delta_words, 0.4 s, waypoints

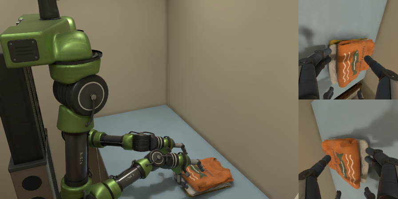R 171 789 941, 53 82 20, -77 57 -30, 84, tips 0 -52 146, 12 50 147, -12 49 146. L 116 790 1076, 53 82 21, 77 -57 30, 81, tips 0 49 145, 12 -49 146, -12 -50 147. Base. Camera 1693, -1 39 92, 100 3 0

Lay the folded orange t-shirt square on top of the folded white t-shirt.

R left 6 down 16 near 1 tipaway 2 tipright 5 close 14t500508500i500493500m500495500 L left 6 down 15 near 4 tipaway 2 tipright 6 close 19t500486499i500511499m500511499 B500500500
